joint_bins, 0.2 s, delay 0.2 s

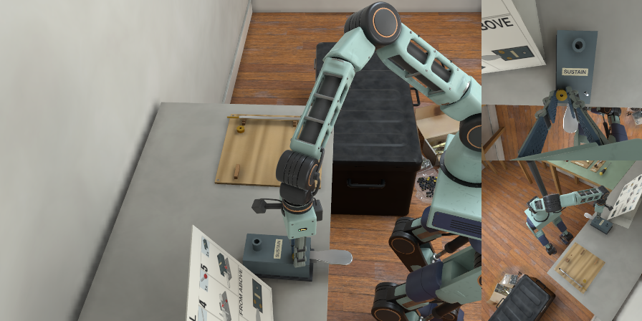R joints -5 47 64 100 133 -64 53, 359 376 909, 1 1 -100, 52 -86 0, 22. Torso joints 310. Base. Camera 113 1065 1957, 33 -63 -71, -92 -39 -9

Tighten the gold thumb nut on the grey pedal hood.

119 118 111 128 144 136 203 31 128 128 128 128
